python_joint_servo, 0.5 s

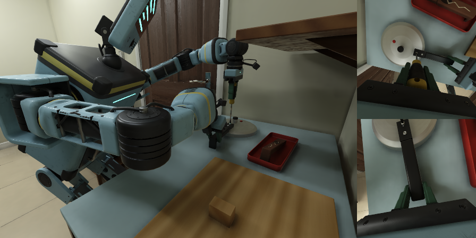R joints 120 17 -88 96 -101 64 17, 538 63 41, 20 42 -88, 90 -44 0, 32. L joints 148 28 -103 70 110 -97 17, 610 209 195, -1 2 -100, -40 -92 -1, 33. Torso joints 307. Base. Camera 529 -571 349, -22 92 -33, 98 22 -3
right.servo_j([2.094, 0.298, -1.544, 1.676, -1.761, 1.114, 0.289])
right.gripper.move(0.032)
left.servo_j([2.579, 0.488, -1.804, 1.226, 1.923, -1.695, 0.300])
left.gripper.move(0.033)
torso.move(0.307)
base.move(0.000, 0.000, 0.000)

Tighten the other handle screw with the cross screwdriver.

right.servo_j([2.094, 0.299, -1.543, 1.677, -1.761, 1.113, 0.288])
right.gripper.move(0.000)
left.servo_j([2.526, 0.505, -1.712, 1.242, 1.855, -1.721, -0.866])
left.gripper.move(0.000)
